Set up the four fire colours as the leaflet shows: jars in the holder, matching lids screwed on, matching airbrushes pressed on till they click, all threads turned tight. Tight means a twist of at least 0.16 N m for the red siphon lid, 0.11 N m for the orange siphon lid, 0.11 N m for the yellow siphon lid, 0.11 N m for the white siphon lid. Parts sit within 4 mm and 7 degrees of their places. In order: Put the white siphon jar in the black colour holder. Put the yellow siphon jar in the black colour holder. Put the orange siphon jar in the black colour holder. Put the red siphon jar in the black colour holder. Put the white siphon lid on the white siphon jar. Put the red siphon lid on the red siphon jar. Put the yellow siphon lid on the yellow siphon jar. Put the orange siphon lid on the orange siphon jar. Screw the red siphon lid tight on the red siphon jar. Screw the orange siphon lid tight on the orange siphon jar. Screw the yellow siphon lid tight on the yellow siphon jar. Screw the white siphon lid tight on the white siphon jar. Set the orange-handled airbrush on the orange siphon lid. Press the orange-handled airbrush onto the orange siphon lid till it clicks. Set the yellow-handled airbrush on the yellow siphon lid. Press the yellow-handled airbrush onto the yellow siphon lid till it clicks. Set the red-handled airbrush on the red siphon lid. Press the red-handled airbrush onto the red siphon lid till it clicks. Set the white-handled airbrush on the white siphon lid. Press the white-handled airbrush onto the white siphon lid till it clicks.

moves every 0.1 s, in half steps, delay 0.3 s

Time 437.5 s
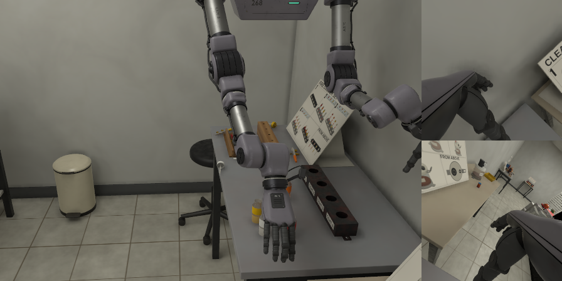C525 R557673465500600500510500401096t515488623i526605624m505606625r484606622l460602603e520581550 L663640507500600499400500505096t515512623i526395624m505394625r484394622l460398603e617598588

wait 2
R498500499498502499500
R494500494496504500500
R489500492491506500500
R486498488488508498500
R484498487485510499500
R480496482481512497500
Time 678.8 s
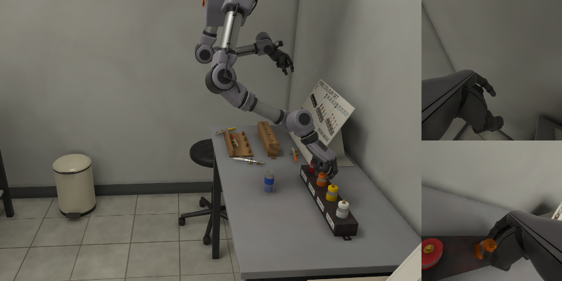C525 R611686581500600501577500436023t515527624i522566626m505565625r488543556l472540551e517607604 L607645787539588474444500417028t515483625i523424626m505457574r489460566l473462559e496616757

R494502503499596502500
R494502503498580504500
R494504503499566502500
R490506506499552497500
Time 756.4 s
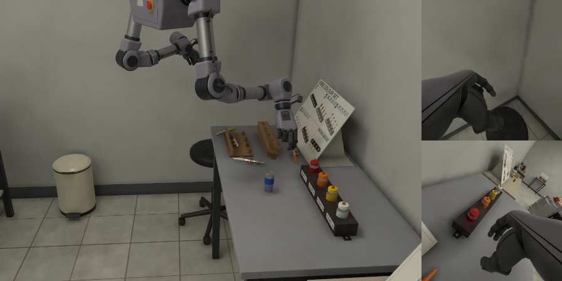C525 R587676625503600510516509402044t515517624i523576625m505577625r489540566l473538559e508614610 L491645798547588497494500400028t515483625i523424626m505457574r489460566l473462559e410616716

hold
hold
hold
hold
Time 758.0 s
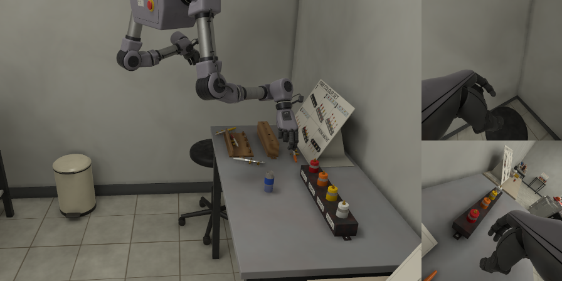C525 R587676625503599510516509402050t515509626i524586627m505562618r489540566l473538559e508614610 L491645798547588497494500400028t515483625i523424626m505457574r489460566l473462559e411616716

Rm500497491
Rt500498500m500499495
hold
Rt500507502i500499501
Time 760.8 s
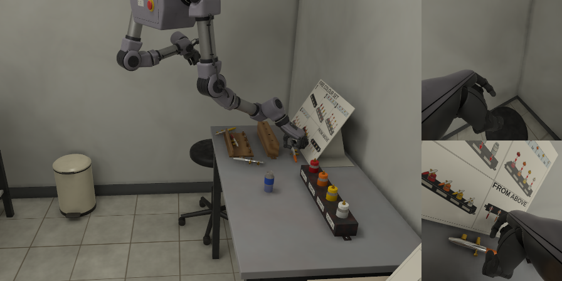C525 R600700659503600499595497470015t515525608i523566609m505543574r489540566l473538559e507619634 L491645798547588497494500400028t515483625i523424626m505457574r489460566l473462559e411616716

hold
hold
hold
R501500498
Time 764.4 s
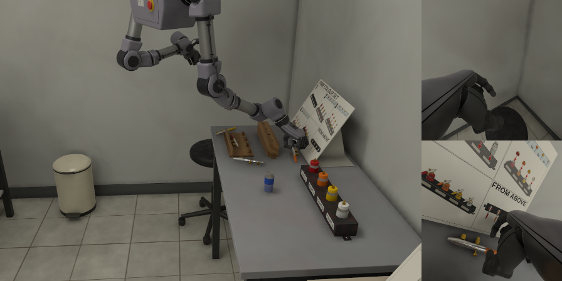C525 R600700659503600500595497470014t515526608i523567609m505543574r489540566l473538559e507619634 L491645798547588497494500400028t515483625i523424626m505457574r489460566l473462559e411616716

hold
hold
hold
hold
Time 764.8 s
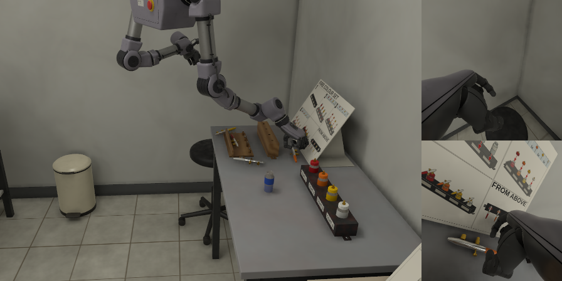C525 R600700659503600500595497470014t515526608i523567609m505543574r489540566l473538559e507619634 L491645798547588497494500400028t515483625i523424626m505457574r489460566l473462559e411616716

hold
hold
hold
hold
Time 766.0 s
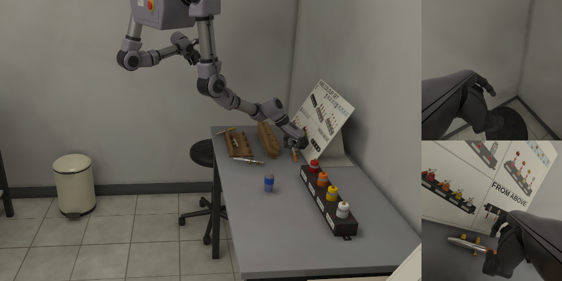C525 R600700659503600500595497470014t515526608i523567609m505543574r489540566l473538559e507619634 L491645798547588497494500400028t515483625i523424626m505457574r489460566l473462559e411616716

hold
hold
hold
hold
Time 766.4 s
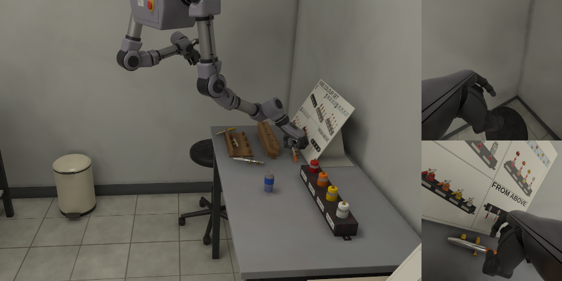C525 R600700659503600500595497470014t515526608i523567609m505543574r489540566l473538559e507619634 L491645798547588497494500400028t515483625i523424626m505457574r489460566l473462559e411616716

hold
hold
hold
hold
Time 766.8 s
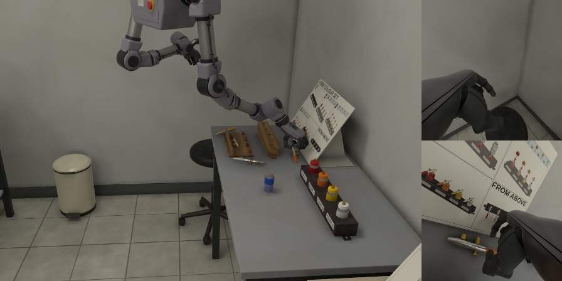C525 R600700659503600500595497470014t515526608i523567609m505543574r489540566l473538559e507619634 L491645798547588497494500400028t515483625i523424626m505457574r489460566l473462559e411616716

hold
R500504500
R500516500
R500528500
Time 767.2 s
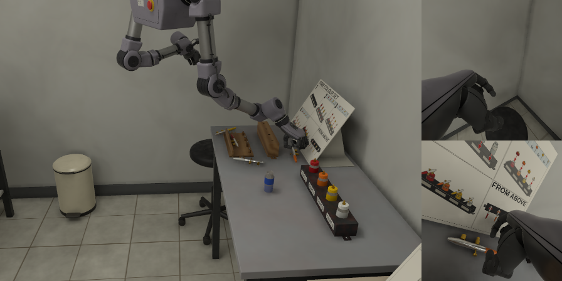C525 R600700659503600500595497470014t515526608i523567609m505543574r489540566l473538559e507619634 L491645798547588497494500400028t515483625i523424626m505457574r489460566l473462559e411616716

R502530501
R502530501
R502528501
R500526500
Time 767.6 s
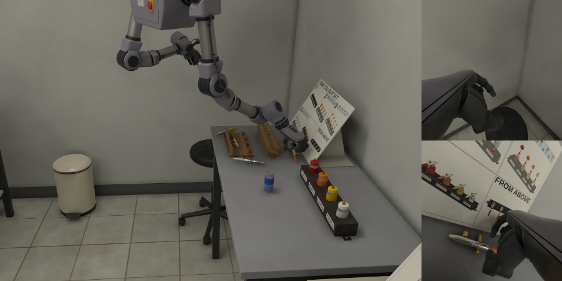C525 R600704658503600499595497470014t515526608i523567609m505543574r489540566l473538559e510619636 L491645798547588497494500400028t515483625i523424626m505457574r489460566l473462559e411616716

R500516500
hold
hold
Rt500501501i500499501
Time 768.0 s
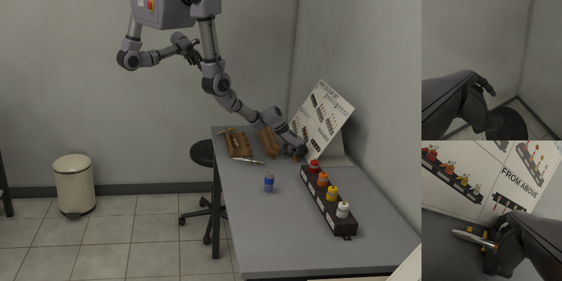C525 R601709659503600500595497470014t515526608i523567609m505543574r489540566l473538559e512619638 L491645798547588497494500400028t515483625i523424626m505457574r489460566l473462559e411616716

Rt500504501i499496501
Ri499495500
Ri499495500
Ri499495500
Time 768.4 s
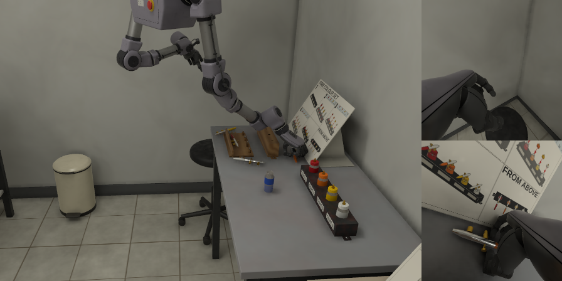C525 R601709659503600500595497470012t515527608i523566610m505543574r489540566l473538559e512619638 L491645798547588497494500400028t515483625i523424626m505457574r489460566l473462559e411616716

Rt500502501i499495500
Ri499495500
Rt500503501i499495500
Rt500503501i499495500
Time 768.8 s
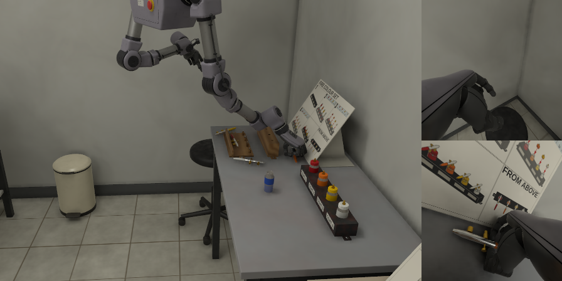C525 R601709659503600500595497470006t515530608i522559610m505543574r489540566l473538559e512619638 L491645798547588497494500400028t515483625i523424626m505457574r489460566l473462559e411616716

Rt500499500i500499499
Rt501502499i500497498l500500499
Rt501505498i500495496m500500497r500500497l500500497
Rt501507498i499492496
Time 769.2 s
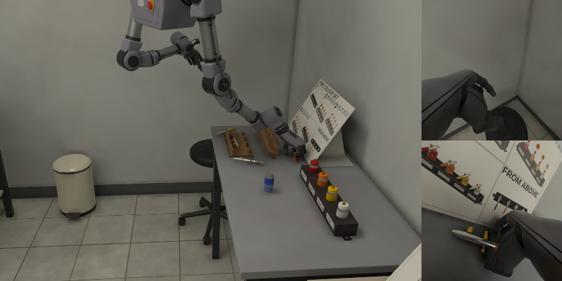C525 R601709659504600500595497470002t515532608i522555610m505543574r489540566l473538559e512619638 L492645798547588497494500400028t515483625i523424626m505457574r489460566l473462559e411616716

Rt501507498m500500497r500500497
Rt501508497i499492496m500500497r500500497l500500498
Rm500500497l500500498
Rm500500497r500500497l500500498
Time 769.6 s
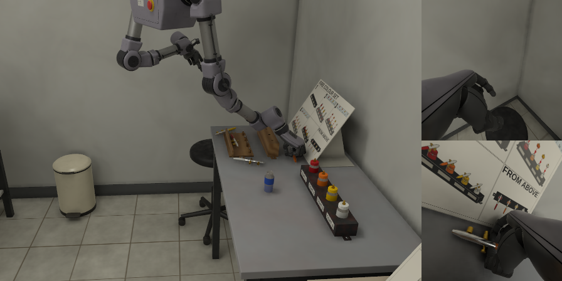C525 R601709659503600500595497470001t515533607i521554609m505543571r489540563l473538557e512619638 L491645798547588497494500400028t515483625i523424626m505457574r489460566l473462559e411616716

Rt501508498m500500497r500501497l500500498
hold
Rm500500497r500501497l500501498
R499486497
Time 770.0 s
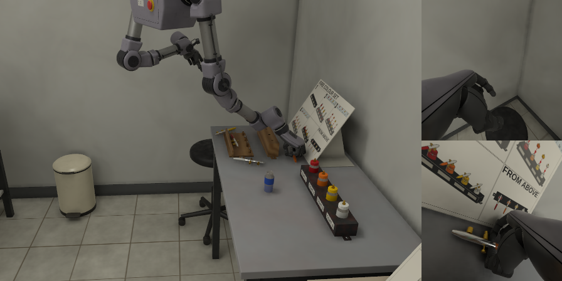C525 R601709659504600500595497470001t515533607i521554609m505543567r489540559l473538554e512619638 L491645798547588497494500400028t515483625i523424626m505457574r489460566l473462559e411616716

R499464497502502501500
R501446498505508503500m500501498r500501499l500501498
R501438498510516510500
R498442499517522516500
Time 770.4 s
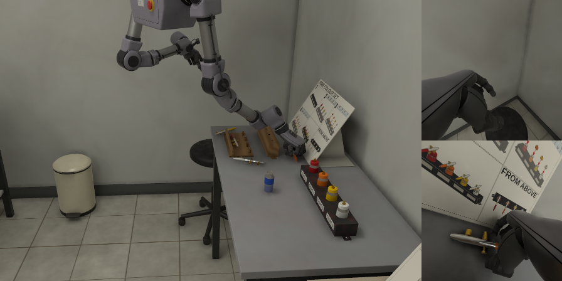C525 R600706658503600500595497469000t514533608i521554609m505543564r488541557l473539552e510619637 L491645798547588497494500400028t515483625i523424626m505457574r489460566l473462559e411616716

R496450498519524519500
R494454499521524520500
R496454498521526520500
R496456498519526519500
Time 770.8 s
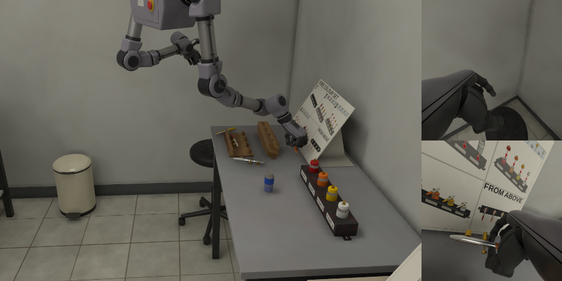C525 R600694659495599511589510456001t514533608i521554609m505544563r488542556l472540551e509619632 L491645798547588497494500400028t515483625i523424626m505457574r489460566l473462559e411616716

R496456498519526519500
R496454498521526520500
R497454496521526520500
R497456496519526519500
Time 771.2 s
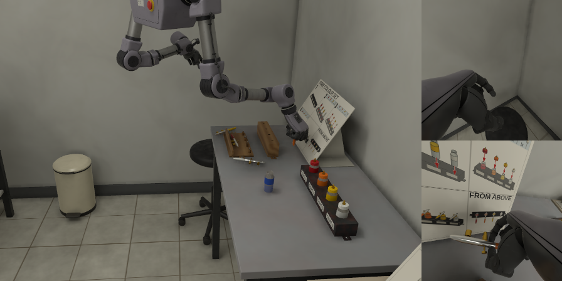C525 R598685659485595527577528443001t514533608i521554609m505544563r488542556l472540551e512618626 L491645798547588497494500400028t515483625i523424626m505457574r489460566l473462559e411616716

R496458498519526519500
R496466498517520516500
R496474498512514511500
R496484498507508508500
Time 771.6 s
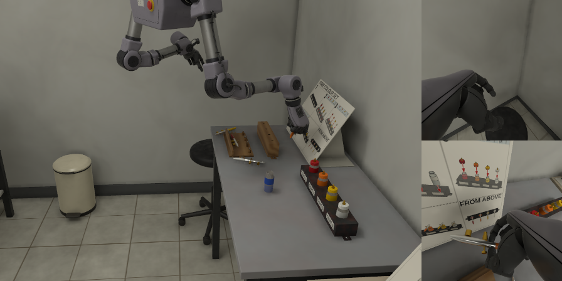C525 R597675659479588544561546436001t514534608i521554609m505544563r488542556l472540551e517615619 L491645798547588497494500400028t515483625i523424626m505457574r489460566l473462559e411616716

R500494500503504504500
R502498501
hold
hold
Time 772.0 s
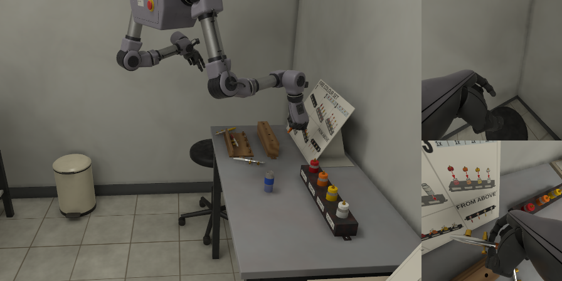C525 R596672659478584550553554434001t514534608i521554609m505544563r488542556l472540551e519614615 L491645798547588497494500400028t515483625i523424626m505457574r489460566l473462559e411616716

hold
Rt503508497m500501500r500501500l500501500
hold
hold
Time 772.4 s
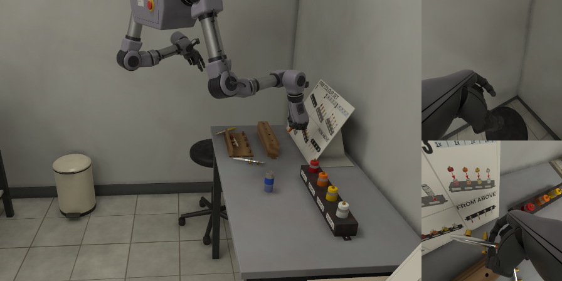C525 R597672659478584550553553434001t514534608i521554609m505544563r488542556l472540551e519614615 L491645798547588497494500400028t515483625i523424626m505457574r489460566l473462559e411616716

hold
hold
hold
hold
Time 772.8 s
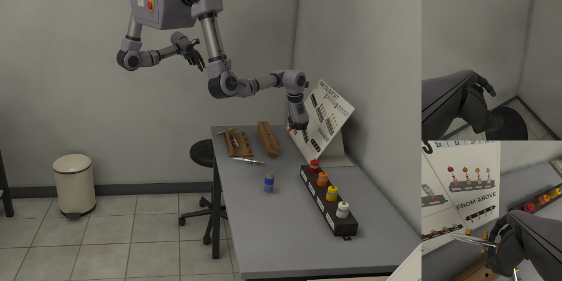C525 R597672659478584550553553434001t515534608i522554610m505545563r488543556l472540551e519614615 L491645798547588497494500400028t515483625i523424626m505457574r489460566l473462559e411616716

hold
hold
hold
hold
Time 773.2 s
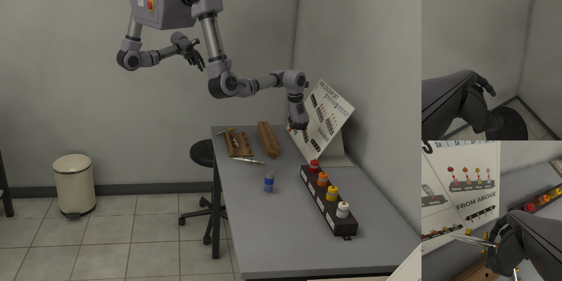C525 R597672659478584550553553434001t515534608i522554610m505545563r488543556l472540551e519614615 L491645798547588497494500400028t515483625i523424626m505457574r489460566l473462559e411616716

B500498500
B496493499
B491484499
B484473499
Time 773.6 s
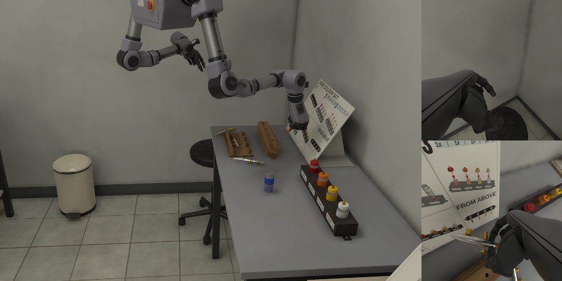C525 R597672659478584550553554434001t515534608i522554610m505545563r488543556l472540551e519614614 L491645798547588497494500400028t515483625i523424626m505457574r489460566l473462559e411616716

B478464498
B473456497
B470450497
B468445497
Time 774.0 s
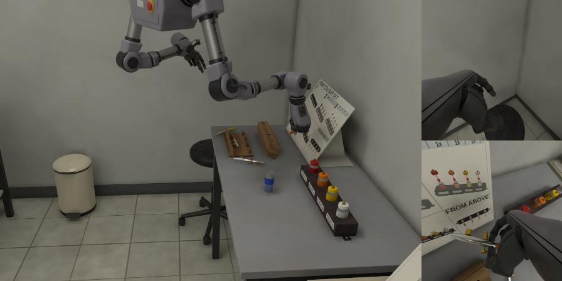C525 R598672647478584550553553434001t515534608i522554610m505545563r488543556l472540551e520614603 L493645786547588497494500400028t515483625i523424626m505457574r489460566l473462559e412616704

B467443497
B466443497
B466443497
B469447497
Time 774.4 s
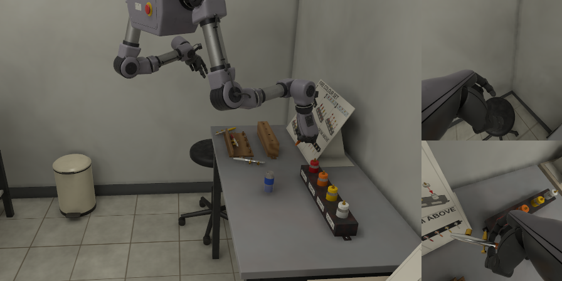C525 R600672620479584551552553434001t515534608i522554610m505545563r488543556l472540551e522614576 L497645760547588497493500400028t515483625i523424626m505457574r489460566l473462559e415616679

B472453497
B476460498
B481468498
B487478499
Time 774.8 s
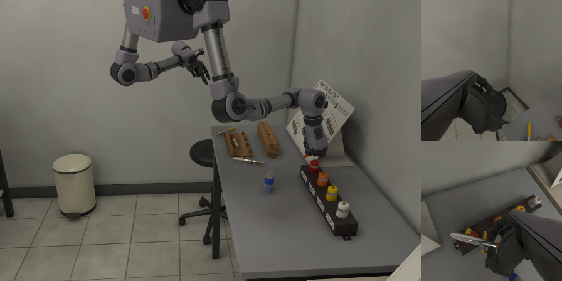C525 R603672592479584551552553433001t515534608i522554610m505545563r488543556l472540551e524614549 L500645733547588496492500400028t515483625i523424626m505457574r489460566l473462559e418616653

B493488499
hold
hold
hold
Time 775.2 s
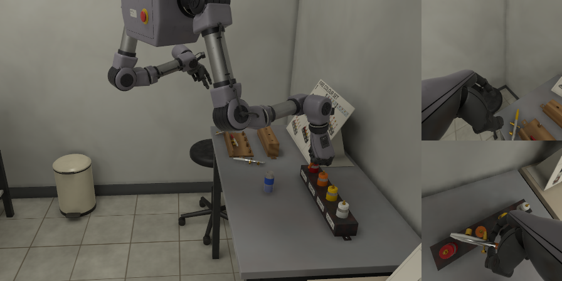C525 R603672579479584551552553433001t515534608i522554610m505545563r488543556l472540551e524614537 L502646720547588496492500400028t515483625i523424626m505457574r489460566l473462559e419616641

hold
hold
hold
hold
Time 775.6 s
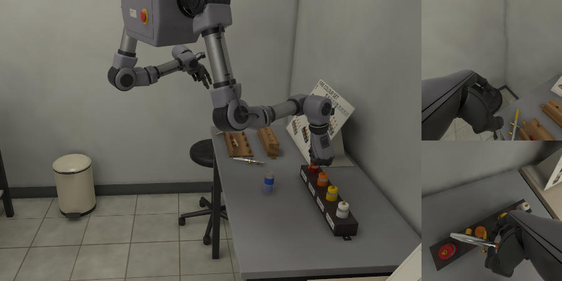C525 R603672580479584551552553433001t515534608i522554610m505545563r488543556l472540551e524614537 L502645721547588496492500400028t515483625i523424626m505457574r489460566l473462559e419616641

hold
hold
hold
hold
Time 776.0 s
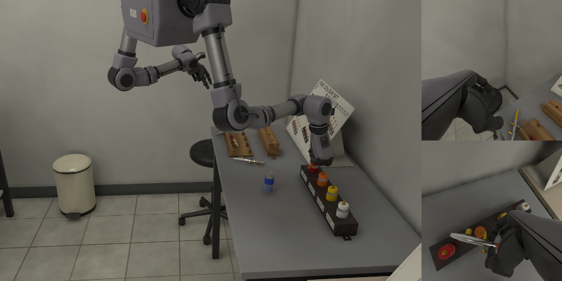C525 R603672580479584551552553433001t515534608i522554610m505545563r488543556l472540551e524614537 L502645721547588496492500400028t515483625i523424626m505457574r489460566l473462559e419616641

hold
hold
hold
hold
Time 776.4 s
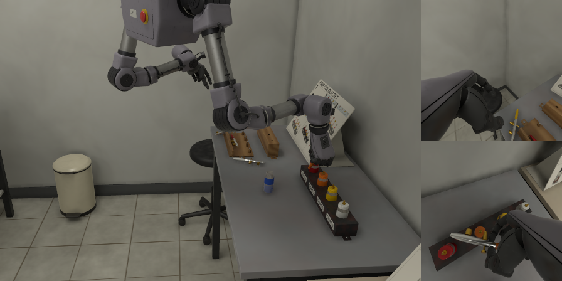C525 R603672580479584551552553433001t515534608i522554610m505545563r488543556l472540551e524614537 L502645721547588496492500400028t515483625i523424626m505457574r489460566l473462559e419616641

hold
hold
hold
hold
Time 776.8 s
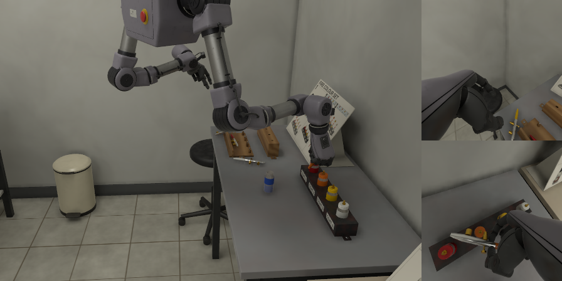C525 R603672580479584551552553433001t515534608i522554610m505545563r488543556l472540551e524614537 L502645721547588496492500400028t515483625i523424626m505457574r489460566l473462559e419616641

hold
hold
hold
hold
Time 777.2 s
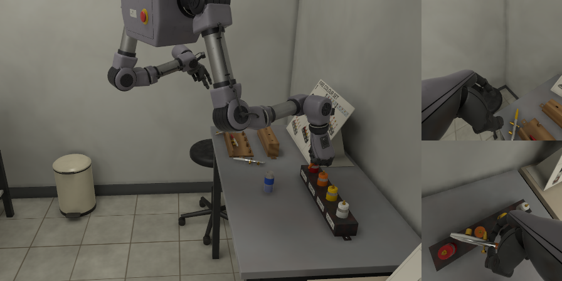C525 R603672580479584551552553433001t515534608i522554610m505545563r488543556l472540551e524614537 L502645721547588496492500400028t515483625i523424626m505457574r489460566l473462559e419616641

R500500500504504505500
R498500499510508510500
R498500499517512514500
R496500498522514519500
